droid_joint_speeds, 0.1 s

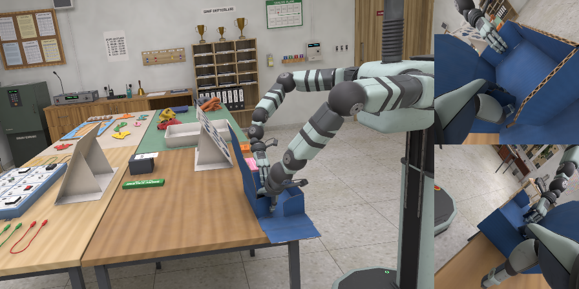R joints 94 39 55 87 27 -27 -123, 484 -146 814, 0 -1 -100, 1 100 -1, 81, tips 12 -11 103, 18 90 104, 3 90 105, -12 89 103. L joints 100 21 28 83 -8 -16 -87, 524 92 794, 2 -3 -100, -31 95 -3, 6, tips 14 -37 101, 16 -68 106, 2 -44 105, -11 -53 101. Torso joints 739. Base. Camera 747 1165 1355, -6 -96 -27, -99 9 -10

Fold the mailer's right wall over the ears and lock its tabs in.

[-0.02, -0.19, 0.00, -0.12, 0.01, -0.05, 0.04, 0.00, 0.000, 0.000, 0.000, -0.001, -0.013, -0.004, 0.000, 0.000, 0.000, 0.010, 0.014, -0.007, 0.01, 0.00, 0.00, 0.01, 0.00, 0.01, 0.00, 1.00, 0.000, 0.000, 0.000, 0.000, 0.000, 0.000, 0.000, 0.000, 0.000, 0.000, 0.000, 0.000, 0.000, 0.000, 0.000, 0.00]
